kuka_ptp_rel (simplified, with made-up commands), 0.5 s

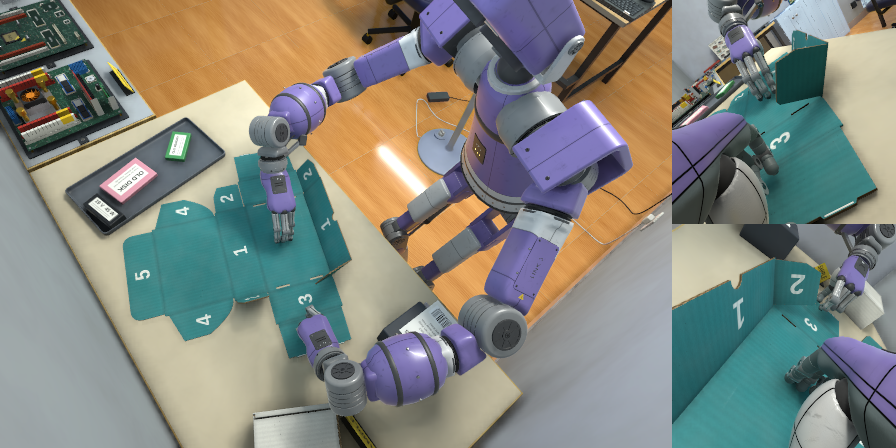R joints 63 27 -42 87 72 -75 -55, 510 -54 14, 10 3 -99, 3 100 3, 96, tips 15 -14 121, 21 106 124, 4 106 125, -13 107 122. L joints 67 40 -35 60 98 -84 -87, 526 251 5, 1 -17 -98, -6 98 -17, 30, tips 16 -15 108, 16 -77 107, 6 -44 74, -10 -40 66. Torso joints 454. Base. Camera 667 467 960, -26 -42 -87, -93 35 10

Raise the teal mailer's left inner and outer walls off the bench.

R: GRIP(90.1)
R: SET_middle({middle_x -1.0, middle_y 1.6, middle_z 0.0})
L: PTP_REL {A1 0.26, A2 0.91, A3 1.61, A4 2.77, A5 1.93, A6 -1.45, A7 2.35}
L: GRIP(14.3)
